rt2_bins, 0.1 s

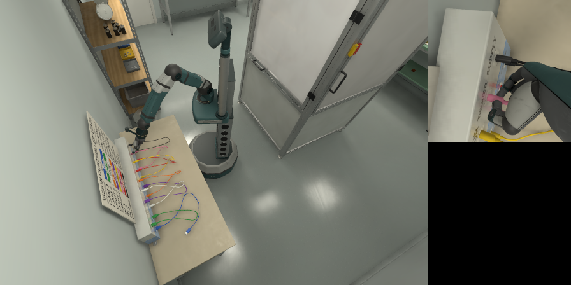R 534 457 144, 31 83 -46, 21 -53 -82, 1, tips 18 35 107, 18 56 109, 7 46 62. Base. Camera 31 1108 1283, -2 -54 -84, -100 3 1

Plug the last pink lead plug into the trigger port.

0 126 124 133 128 128 127 243 128 126 128 128 130 128 128 128 128 128 128 128
